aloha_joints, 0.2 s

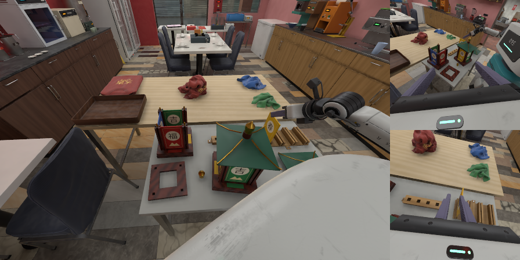R joints 118 130 -115 121 -126 53 26, 355 -623 219, 65 -33 -68, -44 -90 2, 28. L joints 44 65 -13 99 -47 90 -31, 414 236 436, 5 -90 -44, -94 -20 29, 128. Torso joints 397. Base. Head -32 45. Camera 139 -43 609, 60 -37 -71, -53 -85 0
[0.775, 1.136, -0.223, 1.727, -0.828, 1.572, -0.543, 1.00, 2.057, 2.264, -2.010, 2.120, -2.198, 0.928, 0.448, 0.22, 0.397, 0.000, 0.000, 0.000, -0.557, 0.787]

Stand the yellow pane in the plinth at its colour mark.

[0.777, 1.136, -0.224, 1.727, -0.829, 1.572, -0.543, 1.00, 2.074, 2.322, -2.093, 2.059, -2.286, 0.781, 0.441, 0.22, 0.397, 0.000, 0.000, 0.000, -0.554, 0.787]
